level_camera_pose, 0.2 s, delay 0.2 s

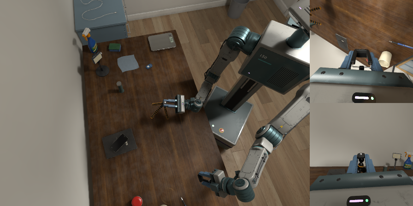R 57 1030 466, -96 -26 -3, 1 -16 99, 19. L 235 992 36, -57 79 24, 30 47 -83, 42. Camera 1264, -1 91 41, 100 1 0
R514757366404474497501484599019 L559748259443579524530547417042

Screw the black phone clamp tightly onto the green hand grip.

R518769387402494521522481596000 L559748259443579524530547417033
